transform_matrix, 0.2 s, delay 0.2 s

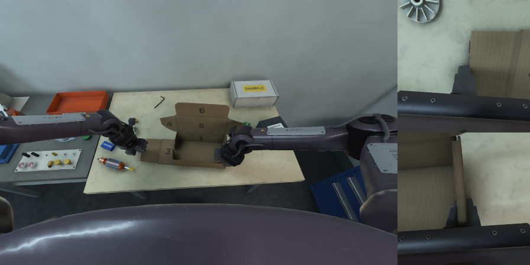R 428 -119 801, 37 -3 -93, -7 -100 0, 9. L 458 283 797, 18 0 -98, -11 -99 -2, 0. Base. Head 0 58. Camera 122 3 1502, 53 0 -85, 0 -100 0
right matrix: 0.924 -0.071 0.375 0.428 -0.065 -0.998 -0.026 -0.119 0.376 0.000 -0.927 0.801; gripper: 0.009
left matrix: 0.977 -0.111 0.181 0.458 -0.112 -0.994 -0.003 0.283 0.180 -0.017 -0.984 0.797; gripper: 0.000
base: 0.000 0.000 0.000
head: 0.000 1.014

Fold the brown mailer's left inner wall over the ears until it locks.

right matrix: 0.918 -0.068 0.390 0.427 -0.060 -0.998 -0.032 -0.122 0.392 0.007 -0.920 0.792; gripper: 0.006
left matrix: 0.938 -0.077 0.338 0.456 -0.061 -0.996 -0.059 0.266 0.341 0.035 -0.939 0.847
head: -0.002 1.013
